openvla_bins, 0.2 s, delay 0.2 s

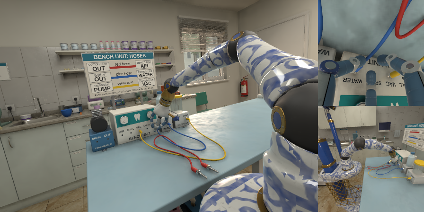R -16 119 808, -30 86 41, -89 -10 -45, 24, tips 0 -18 146, 17 10 147, -18 11 147. Base. Camera 299, -12 -98 -16

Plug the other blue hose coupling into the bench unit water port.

128 128 128 128 128 128 46 128 127 128 128 128 128 128 128 128 128 128 128
